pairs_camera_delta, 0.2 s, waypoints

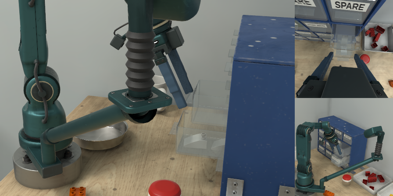R 75 -7 866, 41 88 25, -24 37 -90, 70. Camera 1418, 2 -92 -38

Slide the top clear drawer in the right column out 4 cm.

position x=+0 y=-6 z=-2 rotation rx=+0.0 ry=+0.0 rz=+0.1
